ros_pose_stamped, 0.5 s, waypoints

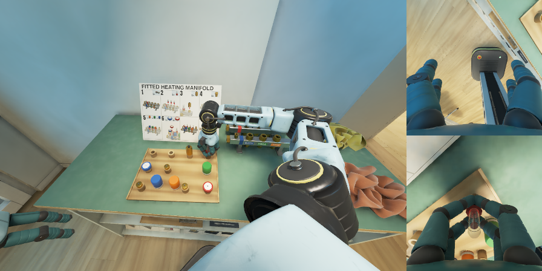R 408 -345 50, 0 0 -100, -98 -21 0, 0, tips 19 -5 130, 19 5 130, -19 5 131, -19 -5 130. L 368 183 208, 0 0 -100, 0 -100 0, 112, tips 19 66 131, 19 -66 131, -19 -66 131, -19 66 131. Base. Head -41 44. Camera 115 -55 550, 54 -48 -69, -66 -75 0
right_pose: {position: {x: 0.4085, y: -0.3449, z: 0.0499}, orientation: {x: 0.776, y: -0.630, z: -0.001, w: 0.001}}
right_gripper: {position: 0.0000}
right_thumb: {thumb_x: 0.0193, thumb_y: -0.0046, thumb_z: 0.1297}
right_index: {index_x: 0.0186, index_y: 0.0053, index_z: 0.1302}
right_middle: {middle_x: -0.0186, middle_y: 0.0046, middle_z: 0.1305}
right_ring: {ring_x: -0.0186, ring_y: -0.0053, ring_z: 0.1303}
left_pose: {position: {x: 0.3685, y: 0.1833, z: 0.2076}, orientation: {x: -1.000, y: 0.000, z: 0.001, w: 0.000}}
left_gripper: {position: 0.1117}
left_thumb: {thumb_x: 0.0186, thumb_y: 0.0661, thumb_z: 0.1310}
left_index: {index_x: 0.0186, index_y: -0.0661, index_z: 0.1310}
left_middle: {middle_x: -0.0186, middle_y: -0.0661, middle_z: 0.1310}
left_ring: {ring_x: -0.0186, ring_y: 0.0661, ring_z: 0.1310}
base: {forward: 0.0000, left: 0.0000, turn_left: 0.000}
head: {pan: -0.720, tilt: 0.762}

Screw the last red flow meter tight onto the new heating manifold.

right_pose: {position: {x: 0.4067, y: -0.3677, z: 0.0964}, orientation: {x: 0.819, y: -0.573, z: -0.001, w: 0.000}}
right_thumb: {thumb_x: 0.0181, thumb_y: 0.0119, thumb_z: 0.1208}
right_index: {index_x: 0.0186, index_y: -0.0216, index_z: 0.1133}
right_middle: {middle_x: -0.0186, middle_y: -0.0223, middle_z: 0.1126}
right_ring: {ring_x: -0.0186, ring_y: 0.0212, ring_z: 0.1134}
left_pose: {position: {x: 0.3685, y: 0.1832, z: 0.2077}, orientation: {x: -1.000, y: 0.000, z: 0.001, w: 0.000}}
base: {forward: 0.0001, left: 0.0000, turn_left: 0.000}
